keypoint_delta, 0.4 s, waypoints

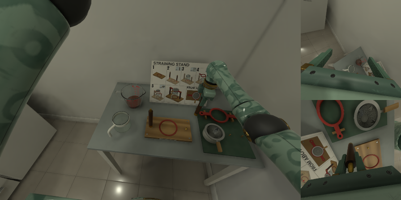R 290 503 453, -1 100 0, -20 -1 -98, 24. L -427 112 230, -21 67 71, 73 -37 57, 110. Base. Head 6 47. Camera 684, 0 73 68, 100 0 0

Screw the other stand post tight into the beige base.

R463502499481501473521501525 L500500500 B500500500
